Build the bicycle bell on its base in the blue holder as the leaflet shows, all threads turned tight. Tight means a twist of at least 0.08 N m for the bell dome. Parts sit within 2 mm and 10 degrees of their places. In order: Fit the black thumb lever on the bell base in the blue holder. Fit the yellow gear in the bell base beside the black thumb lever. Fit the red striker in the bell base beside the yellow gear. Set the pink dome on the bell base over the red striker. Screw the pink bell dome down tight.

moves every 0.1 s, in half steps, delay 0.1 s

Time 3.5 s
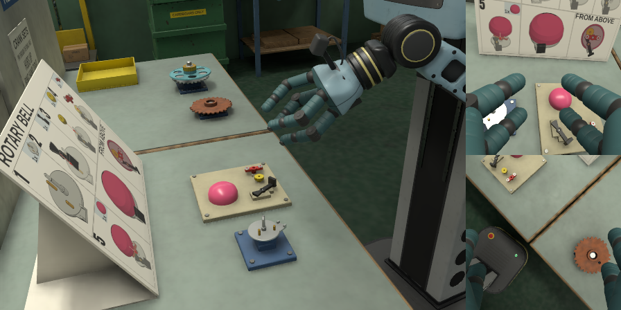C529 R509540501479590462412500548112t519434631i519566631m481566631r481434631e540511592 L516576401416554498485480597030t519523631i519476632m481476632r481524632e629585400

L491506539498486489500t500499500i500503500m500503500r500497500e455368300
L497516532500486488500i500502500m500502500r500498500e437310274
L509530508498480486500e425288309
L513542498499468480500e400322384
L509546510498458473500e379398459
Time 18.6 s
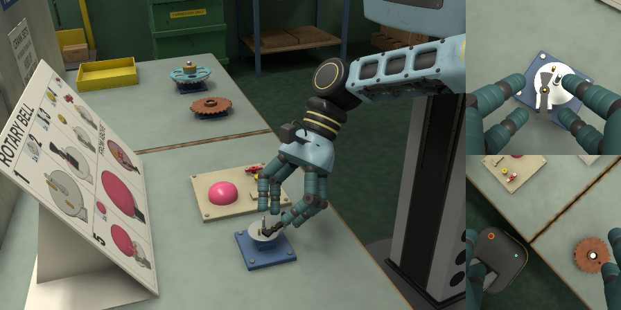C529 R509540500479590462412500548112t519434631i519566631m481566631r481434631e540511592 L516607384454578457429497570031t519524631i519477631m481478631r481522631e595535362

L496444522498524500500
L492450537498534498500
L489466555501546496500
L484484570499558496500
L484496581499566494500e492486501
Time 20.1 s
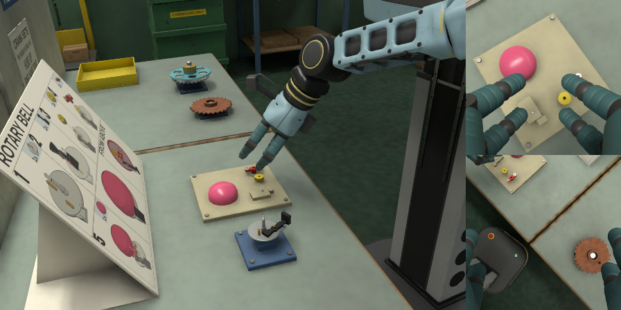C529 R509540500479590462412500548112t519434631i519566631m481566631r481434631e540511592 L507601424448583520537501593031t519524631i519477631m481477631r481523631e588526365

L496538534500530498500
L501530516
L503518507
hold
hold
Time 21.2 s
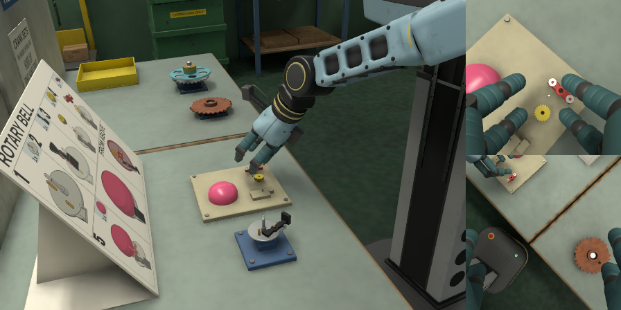C529 R509540500479590462412500548112t519434631i519566631m481566631r481434631e540511592 L506609432455584531556500583031t519524631i519477631m481477631r481523631e581527369

L502534500
L502528500
L502518498
hold
hold
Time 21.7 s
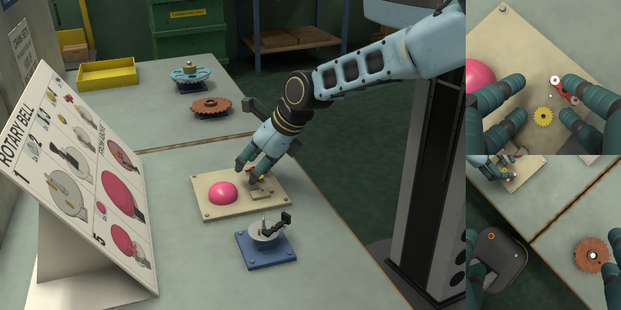C529 R509540500479590462412500548112t519434631i519566631m481566631r481434631e540511592 L506615432455584531556500583031t519524631i519477631m481477631r481523631e580531370

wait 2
Lt500495500i500505500m500505500r500495500
hold
Lt500495500i500505500r500495500
Lt500495500i500505500m500505500r500495500
Lt500495500i500505500m500504500r500495500
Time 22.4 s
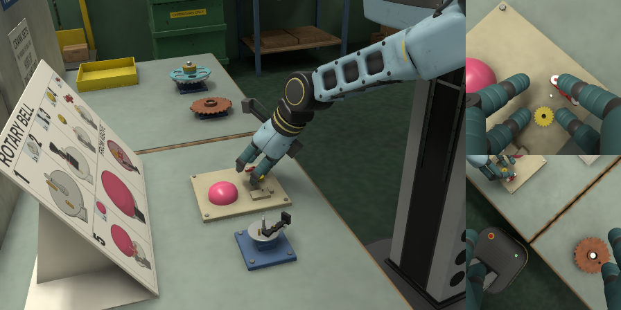C529 R509540500479590462412500548112t519434631i519566631m481566631r481434631e540511592 L506615432455584531556500583022t519519631i519481631m481481631r481519631e580531370

Lt500495500i500505500m500504500r500495500
Lt500495500i500505500m500502500r500498500
Lt500495500i500505500m500499500r500501500
Lt500495500i500505500
Lt500495500i500505500
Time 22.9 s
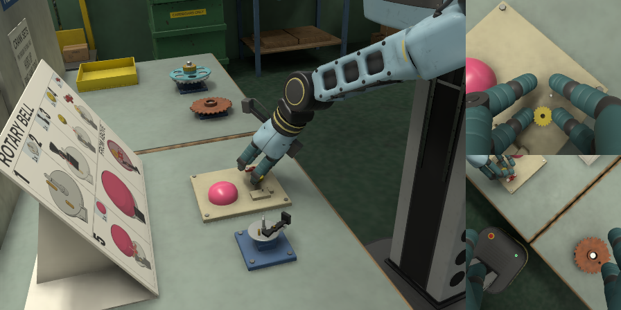C529 R509540500479590462412500548112t519434631i519566631m481566631r481434631e540511592 L506615432455584531556500583008t519512631i519487631m481483631r481516632e580531370

Lt500495500i500505500
Lt500495500i500505500m500501500r500499500
Lt500498499i500502499m500503499r500496499
Lt500494497i500509496m500511497r500489497
L504494501t500498500i500504500m500502500r500497500
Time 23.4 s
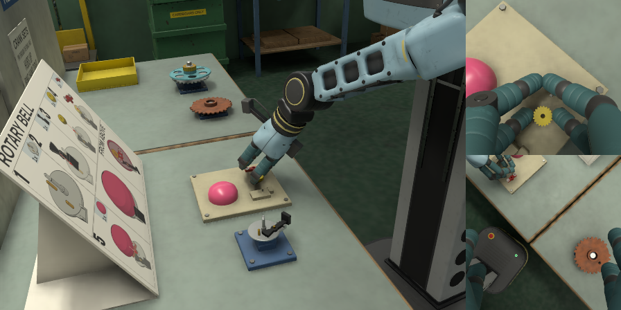C529 R509540500479590462412500548112t519434631i519566631m481566631r481434631e540511592 L506615432455584531556500583000t519506632i519492632m481483631r481516631e580531370

L504484501t500496499i500506498m500504499r500495499
L503466496500496500500m500504498r500495498
L502448488500490500500m500505498
L500440476500482500500t500496498
L499444459500474500500i500505497
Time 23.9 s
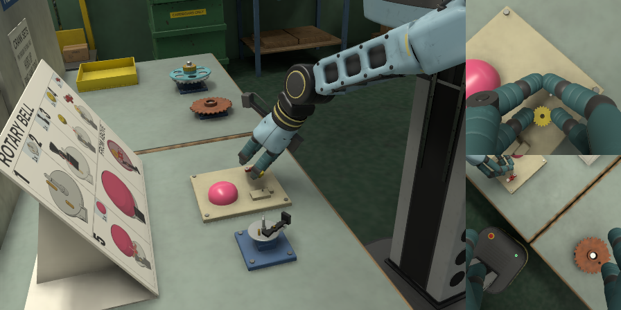C529 R509540500479590462412500548112t519434631i519566631m481566631r481434631e540511592 L506611431454584530555500584000t519505632i519493632m481484631r481515631e581529369

L497456437500464500500t500497498e532476477
L496468414500452500500
L495476396500442500500
L497482386500432500500i500505498
L496484380500428500500
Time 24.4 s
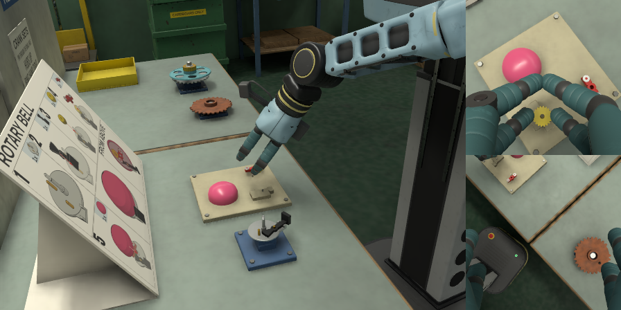C529 R509540500479590462412500548112t519434631i519566631m481566631r481434631e540511592 L505602418448584517531500595000t519505631i519493631m481484631r481515631e588525365

L496486378500424500500i500504498
L497484376498424500500t500498499
L497484374498426500500
L498486382498436502500e513494494
L499492396498448502500
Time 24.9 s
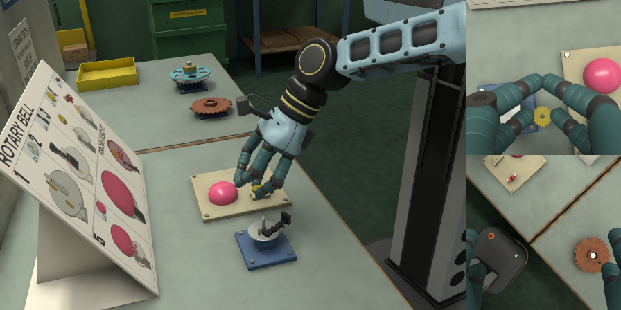C529 R509540500479590462412500548112t519434631i519566631m481566631r481434631e540511592 L504599393447584490481499598000t519506631i519493631m481484631r481515631e594526361

L501502425498464502500
L502514454498478500500
L502518476
L502514490500494500500
L500506498500498500500
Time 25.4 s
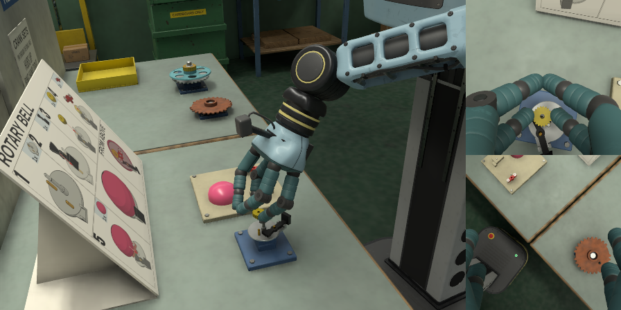C529 R509540500479590462412500548112t519434631i519566631m481566631r481434631e540511592 L504600378451584477457500590000t519506631i519493631m481484631r481515631e596526361

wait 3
Li500503498
hold
L502502500
L502506500t500498499
L502508500502500500500
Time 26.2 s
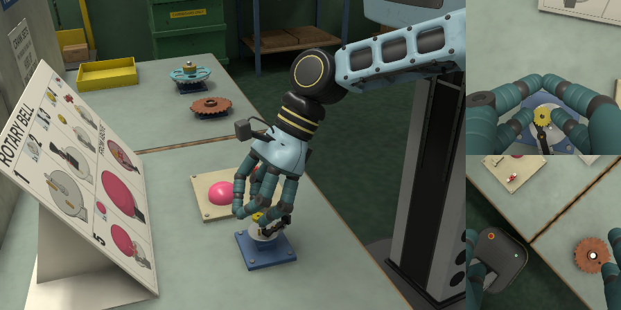C529 R509540500479590462412500548112t519434631i519566631m481566631r481434631e540511592 L503601378451584476456500590000t519505631i519492630m481484631r481515631e595527361

L502510500
L502512500
L502512500
L502512500
L504512501
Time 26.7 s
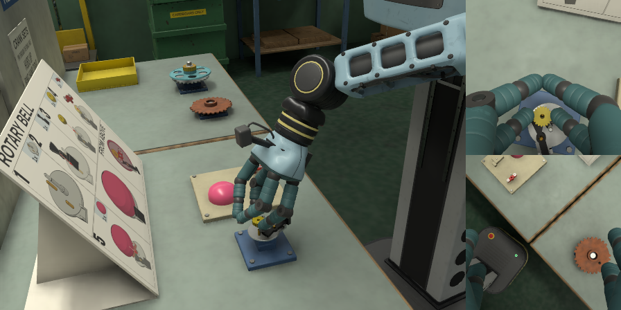C529 R509540500479590462412500548112t519434631i519566631m481566631r481434631e540511592 L503603378451584477456499590000t519505631i519492630m481484631r481515631e595528361

L504514501
L504514501
L502512500
L502512500
L502510500
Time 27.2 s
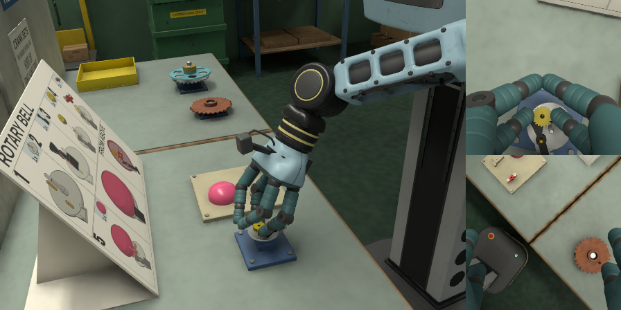C529 R509540500479590462412500548112t519434631i519566631m481566631r481434631e540511592 L504606378451584477457499590000t519505631i519492630m481484631r481515631e594529362

hold
hold
hold
hold
Lt500502500i500501500m500503499r500498499
Lt500513501i500489501m500495500r500506500
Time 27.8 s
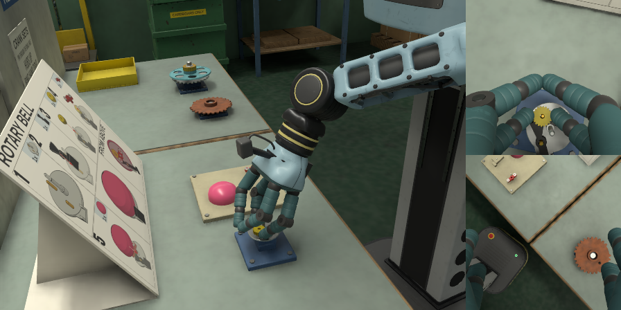C529 R509540500479590462412500548112t519434631i519566631m481566631r481434631e540511592 L504607378451584477457499590000t519505631i519492630m481484631r481515631e594530362

Lt500523501i500477501m500487500r500515500
Lt500526500i500474500m500484500r500517500
Li500481500
hold
Lt500502500i500497500
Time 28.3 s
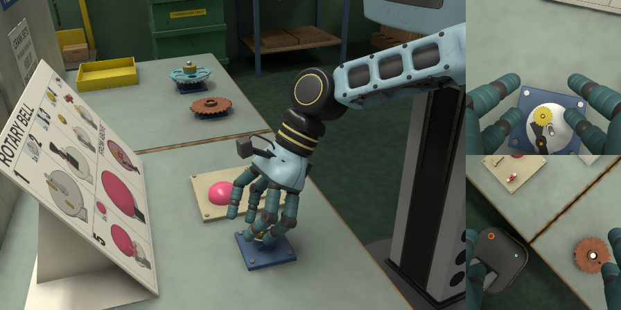C529 R509540500479590462412500548112t519434631i519566631m481566631r481434631e540511592 L504607378451584477457499590046t519532631i519469631m481470631r481530631e594530362

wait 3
Lt500499500i500501500
L502498500
hold
L502496500
L502490500
L502482500
L501468504500504500500
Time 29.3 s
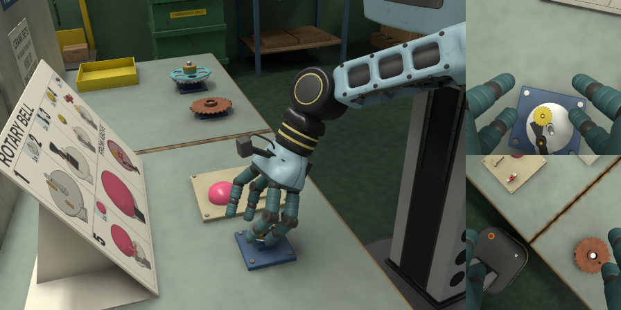C529 R509540500479590462412500548112t519434631i519566631m481566631r481434631e540511592 L504607378451584477457499590050t519533631i519467631m481467631r481533631e594529362

L502452511500512500500
L502446527500524500500
L501450543500536500500
L499466563500548500500
L501484577500558500500e498484500
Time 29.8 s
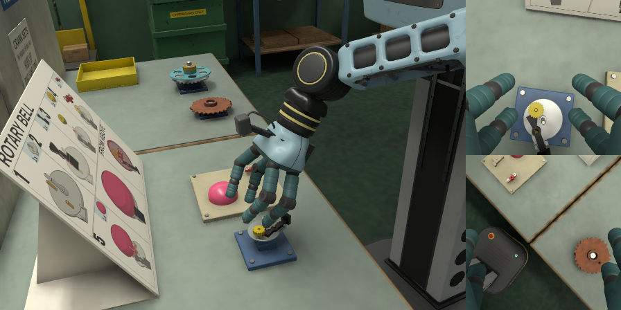C529 R509540500479590462412500548112t519434631i519566631m481566631r481434631e540511592 L503599381449584482466500594050t519533631i519467631m481467631r481533631e597526361

L501496587500568500500
L503502590500574500500
L503506588500576502500
L502506585502576502500
L504506584502576502500
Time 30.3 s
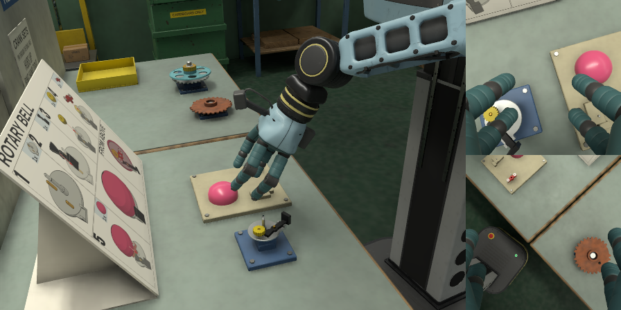C529 R509540500479590462412500548112t519434631i519566631m481566631r481434631e540511592 L503598398446584506511500599050t519533631i519467631m481467631r481533631e596524361

L504506584502576500500
L504506582502578500500
L504506584500578500500
L506504584500578502500
L506504586500578502500
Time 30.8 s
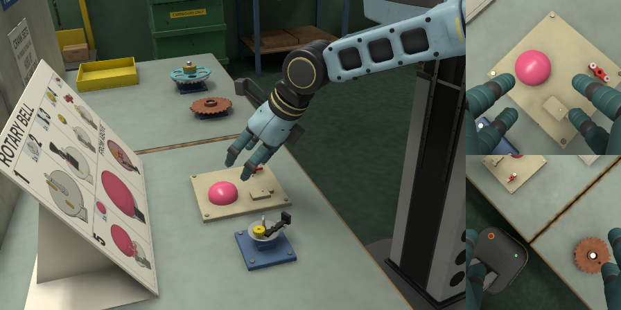C529 R509540500479590462412500548112t519434631i519566631m481566631r481434631e540511592 L504599415457584532559500581050t519533631i519467631m481467631r481533631e590524363

L507506590502576502500
L506506594502576502500
L507514592502570500500
L507526580502562500500
L506534560502546500500
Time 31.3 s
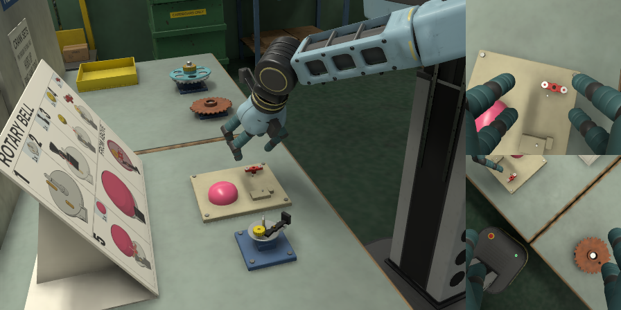C529 R509540500479590462412500548112t519434631i519566631m481566631r481434631e540511592 L505601434478584549592500540050t519533631i519467631m481467631r481533631e580530370

L504536533502530502500e470526531
L504530515
L503518505500506502500
L504508501
hold
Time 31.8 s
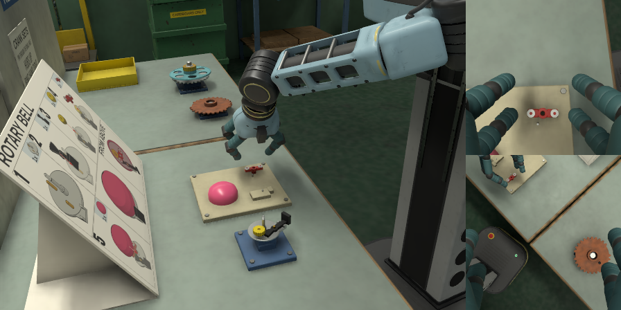C529 R509540500479590462412500548112t519434631i519566631m481566631r481434631e540511592 L506607442489584554598500519050t519533631i519467631m481467631r481533631e574535376

hold
hold
L502506498
L502514498
L500526500
L500534500500498500500
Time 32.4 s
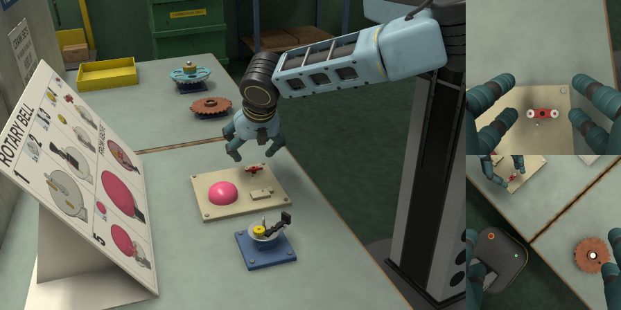C529 R509540500479590462412500548112t519434631i519566631m481566631r481434631e540511592 L506608442489584554598500519050t519533631i519467631m481467631r481533631e574536376

L502536500
L502530500
hold
hold
hold
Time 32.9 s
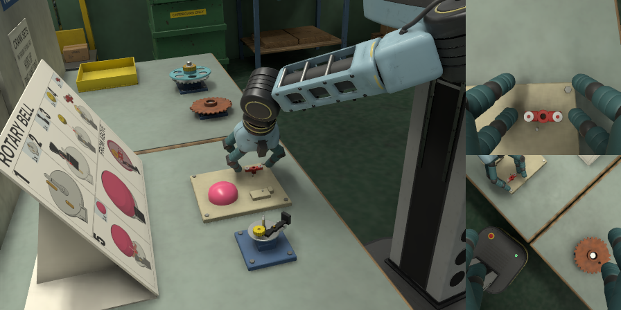C529 R509540500479590462412500548112t519434631i519566631m481566631r481434631e540511592 L506615442489584553598500520050t519533631i519467631m481467631r481533631e574539378

hold
Lm500507500r500493500
Lm500505502r500495502
Lm500512498r500488498
Lm500512498r500488498
Lm500512497r500488497
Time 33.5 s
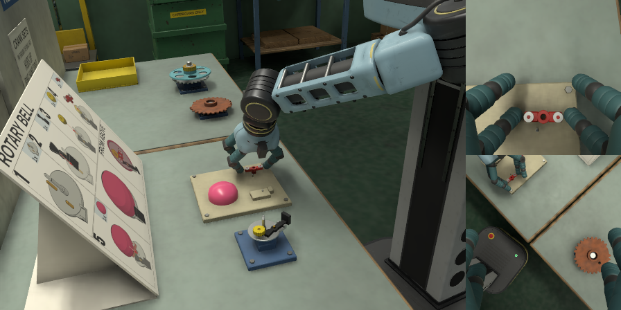C529 R509540500479590462412500548112t519434631i519566631m481566631r481434631e540511592 L506615442489584553598500520050t519533631i519467631m481473632r481527632e574539378

Lm500512497r500488497
hold
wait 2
L502488498
L502476498500498500500
L503456492500492500500
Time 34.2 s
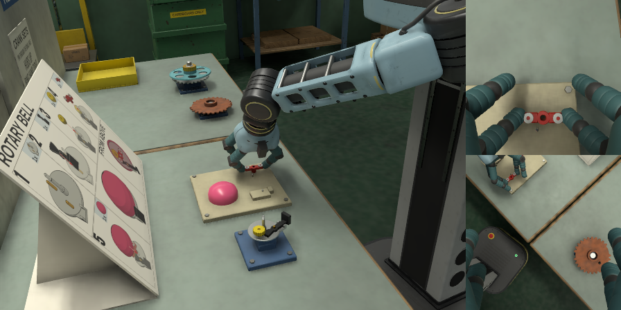C529 R509540500479590462412500548112t519434631i519566631m481566631r481434631e540511592 L506614442489584553598500520050t519533631i519467631m481475631r481525631e574539378

L503444484500482500500
L501440468500470500500
L502446450500460500500
L502460429500448500500
L502472415500438500500e554458454
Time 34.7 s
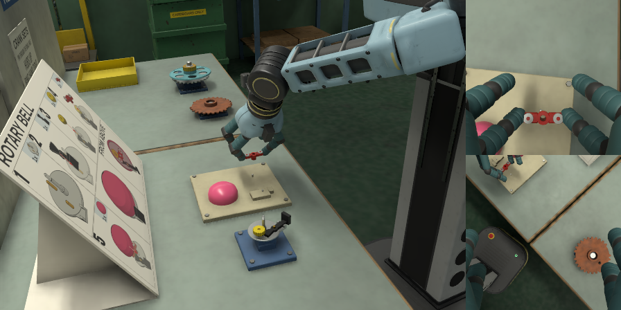C529 R509540500479590462412500548112t519434631i519566631m481566631r481434631e540511592 L505604436480584550593501537050t519533631i519467631m481475631r481525631e578533373

L503480411500430500500e551458460
L503484409502426500500e546458467
L503486411502424500500e543464473
L503486413502424500500e542472477
L503486413500424500500
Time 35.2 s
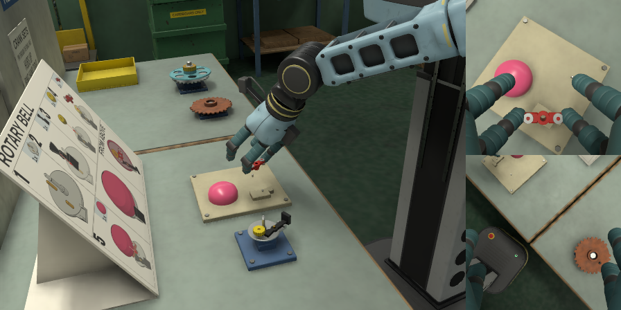C529 R509540500479590462412500548112t519434631i519566631m481566631r481434631e540512592 L505600418458584535565500576050t519533631i519467631m481475631r481525631e588524364

L503486413500424500500
L503486411500424498500
L504486407500424500500
L503484401500424500500
L505486399500426500500
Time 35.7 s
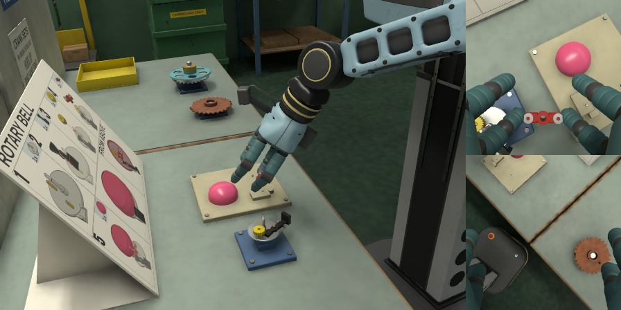C529 R509540500479590462412500548112t519434631i519566631m481566631r481434631e540512592 L505598400447584510519500598050t519533631i519467631m481475631r481525631e596522361

L506488406500436500500
L506496420500448500500
L505508444498464500500
L503516468498478500500
L503516484
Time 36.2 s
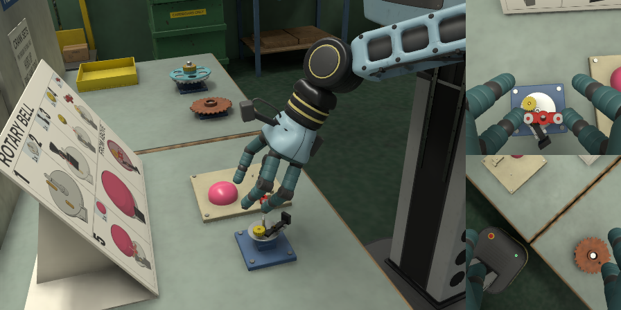C529 R509540500479590462412500548112t519434631i519566631m481566631r481434631e540511592 L505597383447584490481500598050t519533631i519467631m481475631r481525631e600523359

hold
L502504500500498500500
hold
hold
hold
L500500500
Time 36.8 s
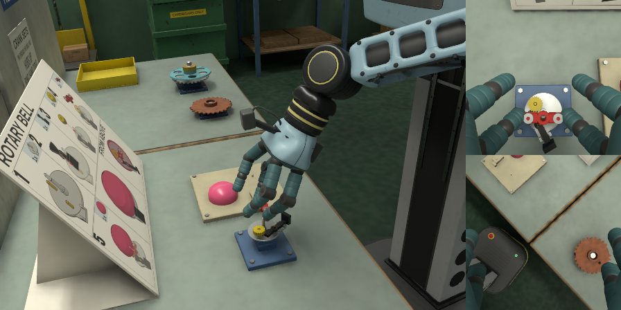C529 R509540500479590462412500548112t519434631i519566631m481566631r481434631e540511592 L505599382447584488477500597050t519533631i519467631m481475631r481525631e600524360

L500502500
L498504500500500498500
L498506500
L500508500
L502510500
L502510500
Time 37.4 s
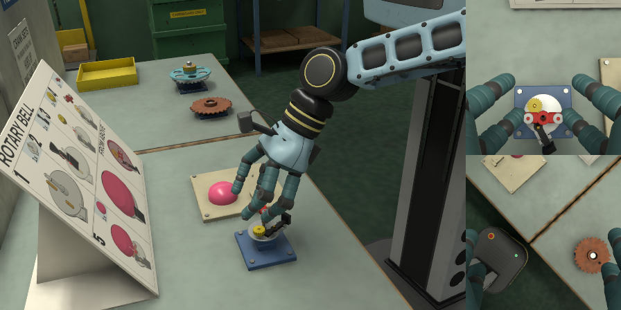C529 R509540500479590462412500548112t519434631i519566631m481566631r481434631e540511592 L505600382448584488477500597050t519533631i519467631m481475631r481525631e599525360

L502512500
L502512500
L502512500
L502512500
L502512500e489500504
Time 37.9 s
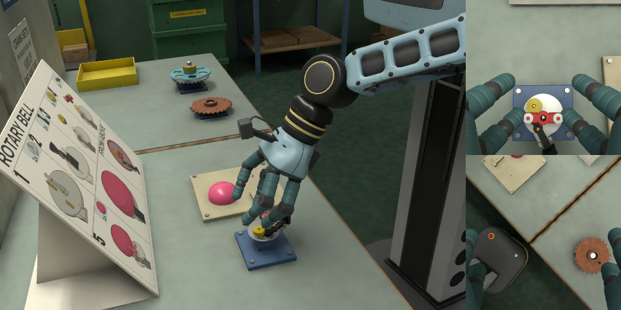C529 R509540500479590462412500548112t519434631i519566631m481566631r481434631e540511592 L505602382448584488477500597050t519533631i519467631m481475631r481525631e598526360

L502512500
L502512500
L502514500
L502514500
L502510500
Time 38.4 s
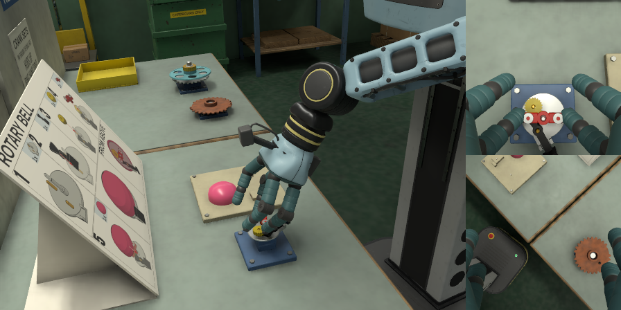C529 R509540500479590462412500548112t519434631i519566631m481566631r481434631e540511592 L505605382448584488477500597050t519533631i519467631m481475631r481525631e597526361

hold
hold
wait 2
Lm500506499r500494499
Lm500501500r500501500
Lt500502500i500498500m500498500r500502500
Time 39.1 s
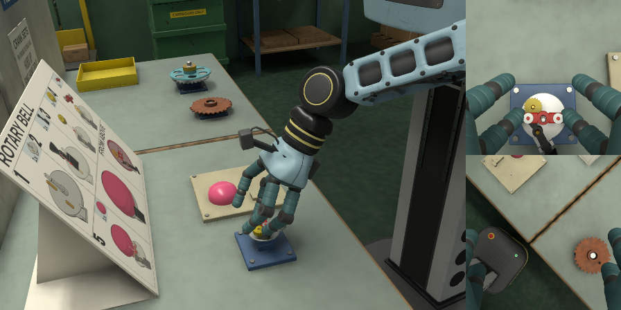C529 R509540500479590462412500548112t519434631i519566631m481566631r481434631e540511592 L505606382448584488477500597050t519533631i519467631m481475631r481525631e597527361

Lt500505500i500495500m500496500r500504500
Lm500489500r500511500
Lt500502500i500498500m500489500
Lm500492500r500507500
hold
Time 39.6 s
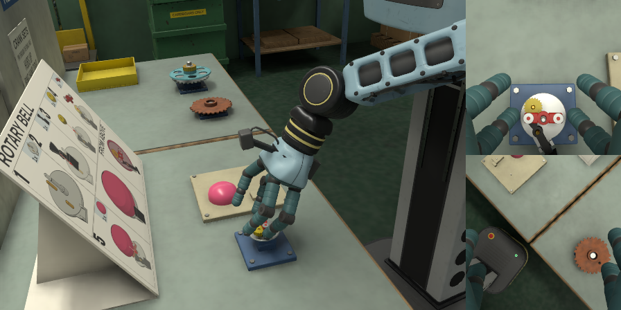C529 R509540500479590462412500548112t519434631i519566631m481566631r481434631e540511592 L505606382448584488477500597058t519537631i519463631m481467631r481534631e597527361

L502494500m500499500
L502484500
L499468504502496498500
L498452510503492494500
L492450523506486491500
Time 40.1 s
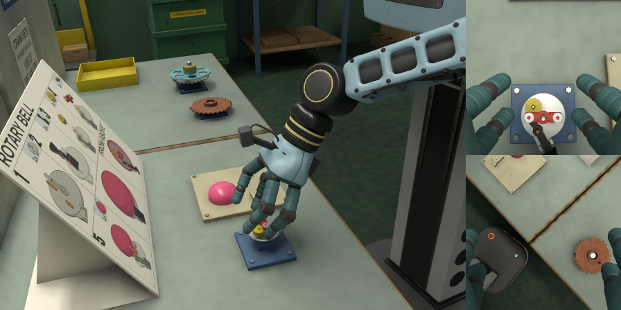C529 R509540500479590462412500548112t519434631i519566631m481566631r481434631e540511592 L505605382448585488477500597057t519537631i519463631m481464631r481536631e597526360

L485460540509482485500
L476478559514472480500
L468496578519462473500
L462508591522454465500
L461516599525448462500
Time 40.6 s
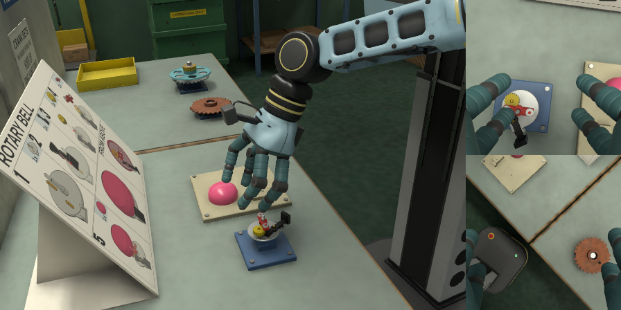C529 R509540500479590462412500548112t519434631i519566631m481566631r481434631e540511592 L501598390459590487463496593057t519537631i519463631m481464631r481536631e588523364

L460518603525446460500
L460520605525446460500
L463522599524452464500
L469530586520460469500
L479534563514470478500
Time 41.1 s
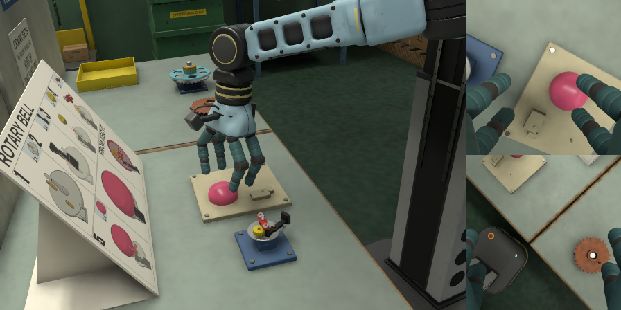C529 R509540500479590462412500548112t519434631i519566631m481566631r481434631e540511592 L493602409489599494431497572057t519537631i519463631m481464631r481536631e567528382

L488534536508480489500
L497528516505490495500
hold
L502508498
L502502498500500502500
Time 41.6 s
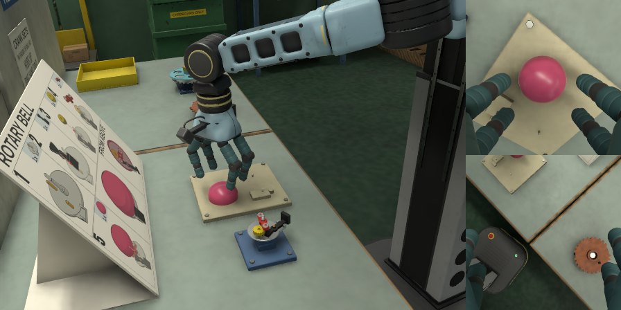C529 R509540500479590462412500548112t519434631i519566631m481566631r481434631e540511592 L491608418501600500421500562057t519537631i519463631m481464631r481536631e561533394

hold
hold
L502498498
L502500498
L502506498
L501514496
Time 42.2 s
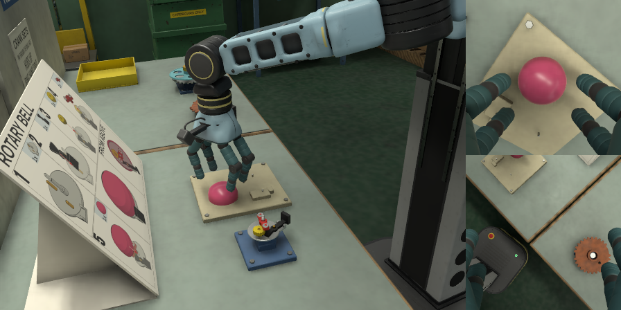C529 R509540500479590462412500548112t519434631i519566631m481566631r481434631e540511592 L491609418500600500421500562057t519537631i519463631m481464631r481536631e561533394

L501528496
L501538496
L502538498
L504532499
hold
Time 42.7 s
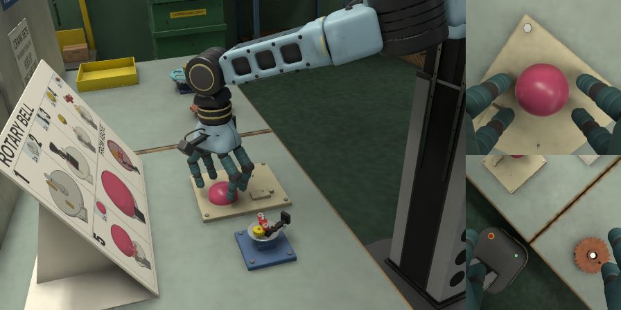C529 R509540500479590462412500548112t519434631i519566631m481566631r481434631e540511592 L490614417500600500421500562057t519537631i519463631m481464631r481536631e560536396

L504510501
hold
hold
hold
L502498498t500495500i500505500m500505500r500495500
